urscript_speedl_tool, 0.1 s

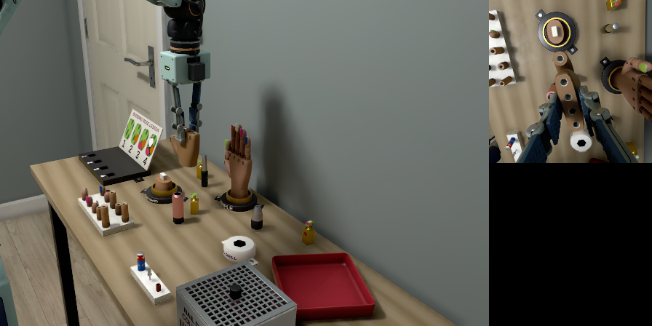R -120 370 1020, 1 100 -1, 75 0 67, 25. Base. Camera 575, 1 40 92, 100 -3 0

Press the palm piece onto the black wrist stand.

speedl(in_tool([0.251, -0.028, 0.076, 0.01, 0.00, 0.30]), a=5)
rq_move(255)
set_base([0.000, 0.000, 0.00])
